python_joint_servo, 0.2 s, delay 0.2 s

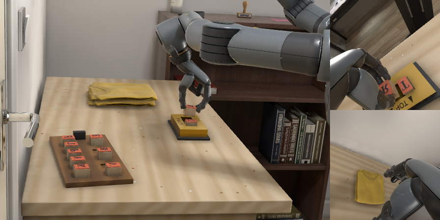R joints 64 81 -16 109 83 -101 40, 542 -314 398, 0 0 -100, 100 0 0, 96, tips 17 -13 122, 29 106 123, 6 107 125, -18 107 121. L joints 90 18 -73 72 119 -87 -86, 494 -117 80, 13 5 -99, 91 40 14, 27, tips 16 -24 123, 25 -68 125, 6 -68 125, -14 -43 56. Torso joints 556. Camera 210 1409 500, 22 -94 -27, -97 -25 7
right.servo_j([1.109, 1.407, -0.286, 1.909, 1.445, -1.771, 0.691])
right.gripper.move(0.096)
right.move_thumb(0.017, -0.013, 0.122)
right.move_index(0.029, 0.106, 0.123)
right.move_middle(0.006, 0.107, 0.125)
right.move_ring(-0.018, 0.107, 0.121)
left.servo_j([1.566, 0.323, -1.278, 1.262, 2.078, -1.525, -1.506])
left.gripper.move(0.027)
left.move_thumb(0.016, -0.024, 0.123)
left.move_index(0.025, -0.068, 0.125)
left.move_middle(0.006, -0.068, 0.125)
left.move_ring(-0.014, -0.043, 0.056)
torso.move(0.556)

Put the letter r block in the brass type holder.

right.servo_j([1.110, 1.407, -0.287, 1.909, 1.445, -1.772, 0.692])
left.servo_j([1.564, 0.322, -1.280, 1.261, 2.076, -1.523, -1.506])
left.gripper.move(0.013)
left.move_thumb(0.017, -0.037, 0.120)
left.move_index(0.024, -0.062, 0.123)
left.move_middle(0.006, -0.062, 0.123)
left.move_ring(-0.013, -0.043, 0.056)
